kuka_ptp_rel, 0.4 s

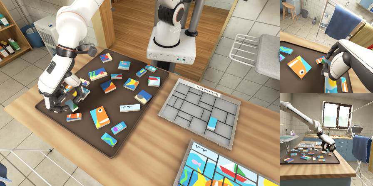R joints 32 25 95 12 27 -18, 689 -311 44, 10 15 -98, 84 -54 1, 8, tips 24 46 155, 26 86 157, 9 64 89, -14 60 79, -31 59 72. Torso joints 414. Base. Camera 951 10 526, -61 -13 -78, -20 98 0

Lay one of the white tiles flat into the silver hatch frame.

PTP_REL {A1 -8.07, A2 -7.17, A3 10.16, A4 -4.13, A5 -4.62, A6 9.55}
GRIP(0.0)
